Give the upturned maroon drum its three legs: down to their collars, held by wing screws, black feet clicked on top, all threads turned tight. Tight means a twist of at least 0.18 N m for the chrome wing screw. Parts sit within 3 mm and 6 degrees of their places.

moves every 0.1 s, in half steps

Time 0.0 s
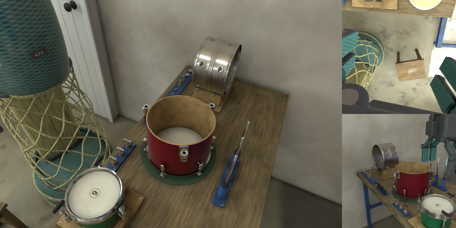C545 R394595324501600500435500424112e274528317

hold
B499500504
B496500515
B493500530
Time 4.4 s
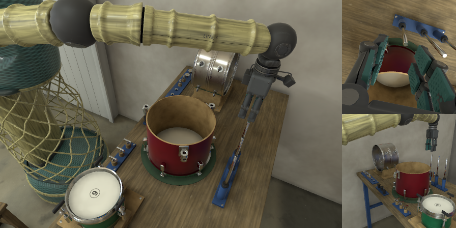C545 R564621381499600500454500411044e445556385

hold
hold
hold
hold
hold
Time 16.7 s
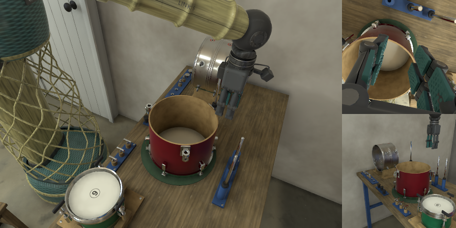C545 R544612370499600501454500411044e431516359

R509542389e499554481
R510536400497500496500
R507526426
R504514452
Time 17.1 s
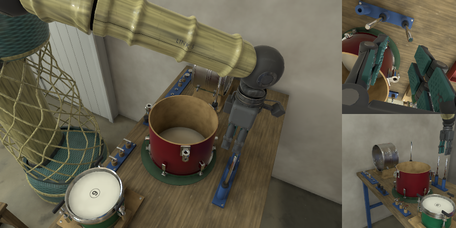C545 R546620348500600501454501411044e431526356

R503504479
hold
R501498503
R499500502498500499500
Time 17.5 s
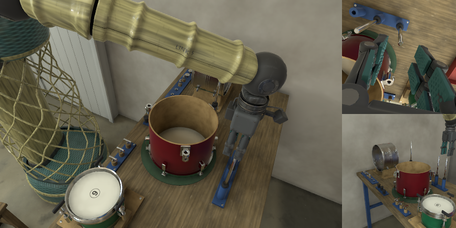C545 R546621345500600500454500411044e431528356

hold
R499498502
hold
hold
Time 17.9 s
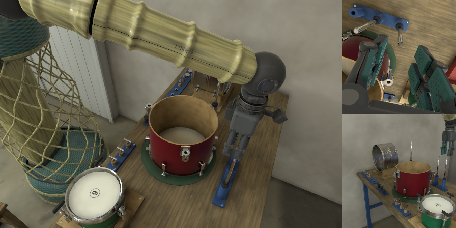C545 R546621345500600500454500411044e431528356

hold
hold
hold
hold
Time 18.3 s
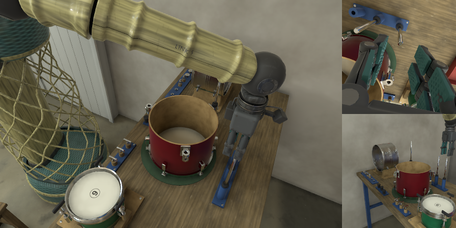C545 R546621345500600500454500411044e431528356

hold
hold
R502508501500500500496
R504518500
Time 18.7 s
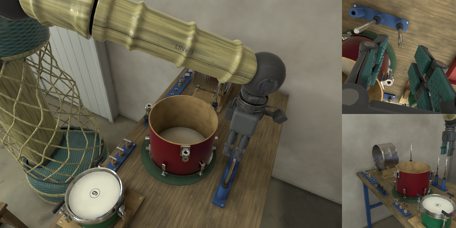C545 R546622345500600500454500411040e432528356

R504536500
R504552500500500500490
R503566502
R503568502e513548510
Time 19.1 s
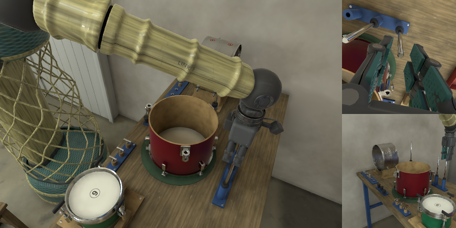C545 R547632345500600500454500411030e434535358

R501566503e506548506
R498556499500500500492
R497538501
R501520503
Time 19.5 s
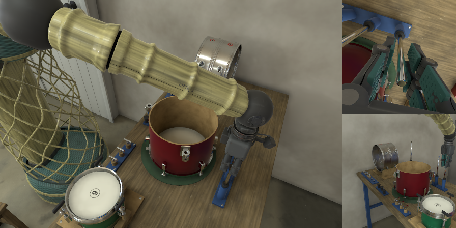C545 R547645345500600500454500411022e436544360

R501508503
R499502502
hold
R499500502500500500478
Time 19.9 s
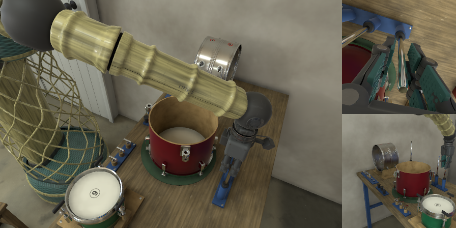C545 R547646345500600500454500411022e436545360

hold
hold
hold
hold
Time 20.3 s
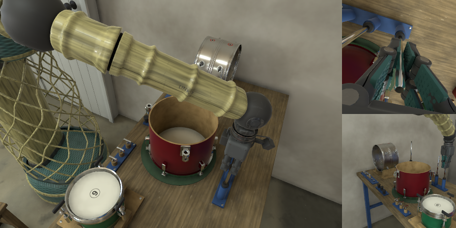C545 R547646345500600500454500411008e436545360

hold
R500486500
R500470500
R499446502
R498426503
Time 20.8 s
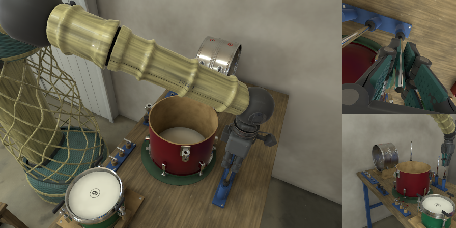C545 R547640345500600500454500411008e435541359

R496412503498500499500e485444482
R491412504
R475418509497500498500
R458426518497500496500
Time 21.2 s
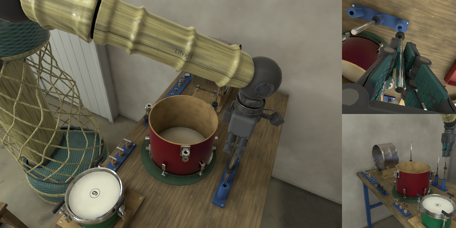C545 R545622346501600498454499411008e430526354

R442430525497500496500
R432432528496500495500e437418453
R426436530496500495500
R425438532496500495500
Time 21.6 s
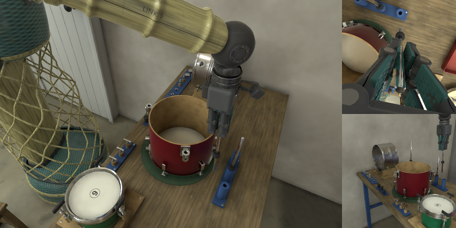C545 R531608352506600495454498411008e416507344

R425440532499500502500
R428444531505500507500e446454474
R444458526509500509500e461480476
R465474517510500510500
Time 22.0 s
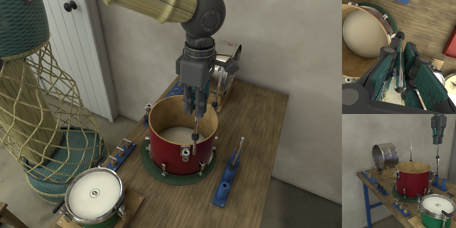C545 R516597358504600497454499411008e404496339

R484488507
hold
hold
hold
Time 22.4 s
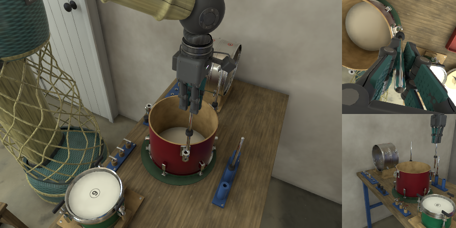C545 R514595359501600500454500411008e403496338

R498504503
R497510505
R496518507502500501500
R498524508
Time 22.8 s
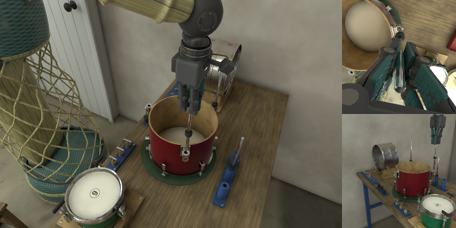C545 R513598360500600500454500411008e403496338

R497530505
R498534503
R499544502501500498500e507522495
R499552502e510528494
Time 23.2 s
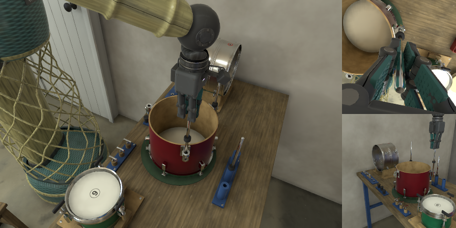C545 R513606360500600501454501411008e405500338

R500554500e513526498
R500552500e513524501
R499542502e510522499
R498530503
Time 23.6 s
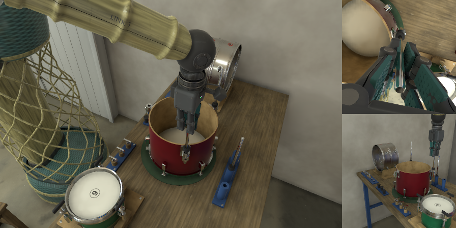C545 R513618360501600501454501411008e408505337

R499516502
R499508502
hold
R499500502
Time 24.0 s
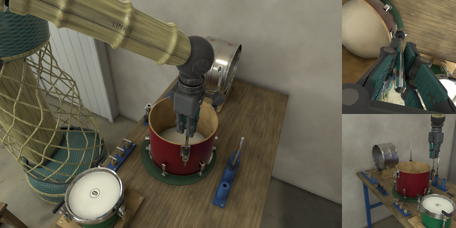C545 R513620360501600501454501411008e409506338

hold
hold
R500500500500500500535
R499498502
R499496502
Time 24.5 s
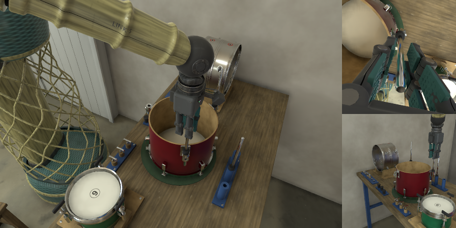C545 R513620360501600501454501411032e409506338

R499492502
R500480500
R500466500
R499448502e488480498
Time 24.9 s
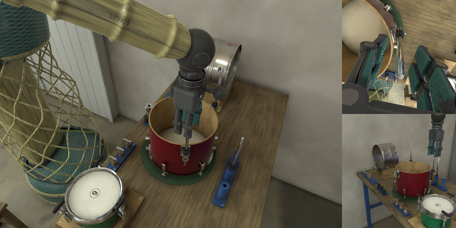C545 R513615360501600501454501411044e408504338

R501436503e485476498
R503434502499500502500e491474504
R511436501498500503500e500476512
R534450501499500506500e526488528
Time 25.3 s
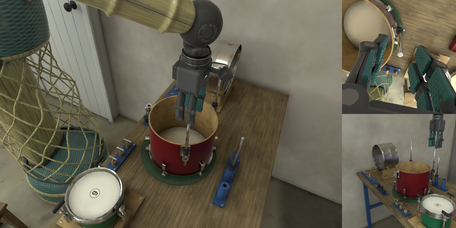C545 R515601360500600500454500411044e405499338

R560466499498502508500e552508543
R582496500496500507500e575530555
R594524504495500504500e584550563
R594548509e583566565
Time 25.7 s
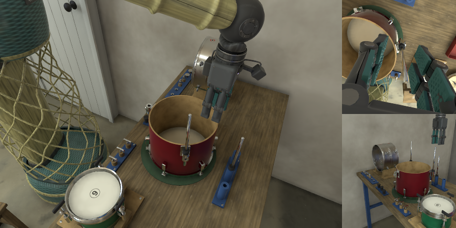C545 R533601360494600498453496412044e420505350

R588562510e577576563
R583564512500500496500e568580559
R577560511500500491500e556574552
R560546508500500491500e539562538
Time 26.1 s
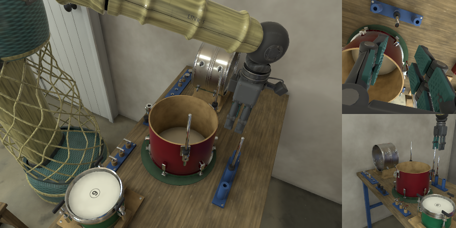C545 R550614362497600499453498412044e435522363

R538528505502500492500e524540523
R517512503
R504502500
hold
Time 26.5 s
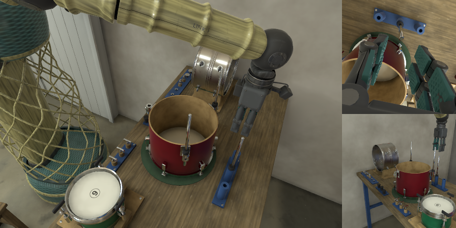C545 R554617363500600500453500412044e438527367

hold
hold
hold
R499508502498500499496
R499520502
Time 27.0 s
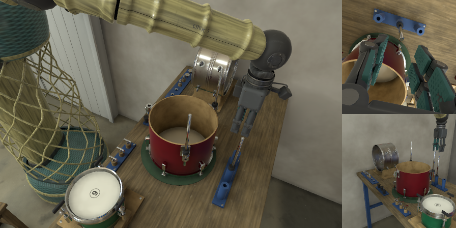C545 R554618363500600499453500412039e438527366

R497538501
R498552499500500500490
R498566499
R500568500
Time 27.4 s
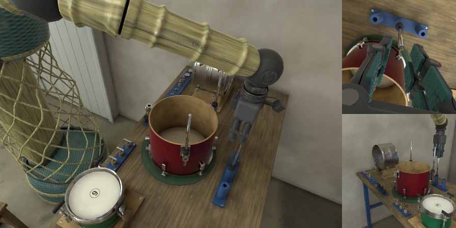C545 R553631362500600500453500412030e439533367

R499564502e504542505
R501554503500500500492e503542504
R499538502500500500500
R500522500
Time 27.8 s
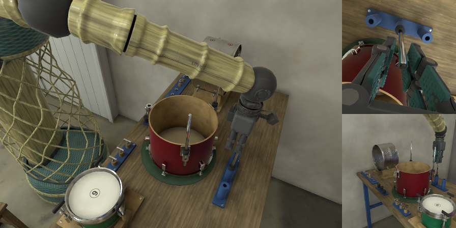C545 R554641362500600500453500412022e441542369

hold
R499502502
hold
R500500500500500500478
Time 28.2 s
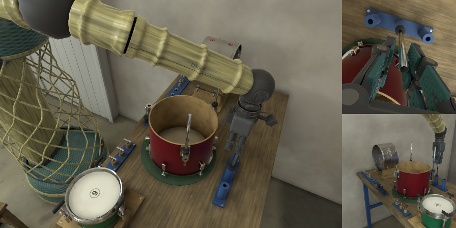C545 R553642363500600500453500412022e441543369

hold
R499500502
hold
hold
hold
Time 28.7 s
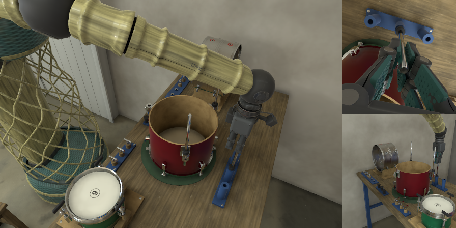C545 R553642363500600500453500412008e441543369

R500486500
R500470500
R499446502
R498426503
